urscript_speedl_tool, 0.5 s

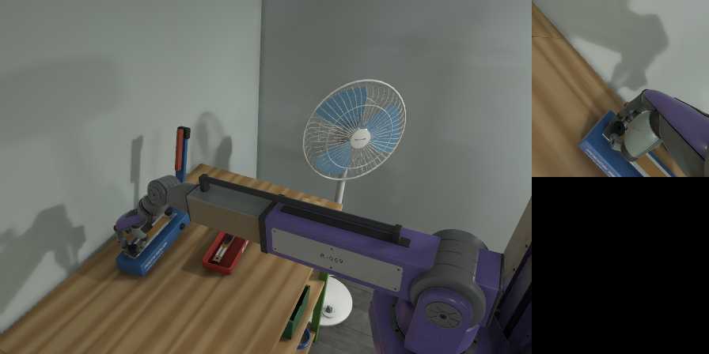R -337 780 795, 1 100 -1, -98 1 20, 16, tips 14 32 121, 24 63 122, 6 63 122, -8 30 73, -16 31 63. Base. Camera 860, 2 56 83, 100 -4 0

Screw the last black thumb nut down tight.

speedl(in_tool([0.000, 0.000, 0.001, 0.00, 0.01, 2.03]), a=5)
rq_move(251)
set_thumb([0.000, 0.000, 0.000])
set_index([0.000, 0.000, 0.000])
set_middle([0.000, 0.000, 0.000])
set_ring([0.001, -0.004, -0.013])
set_little([-0.001, 0.000, -0.009])
set_base([0.000, 0.000, 0.000])
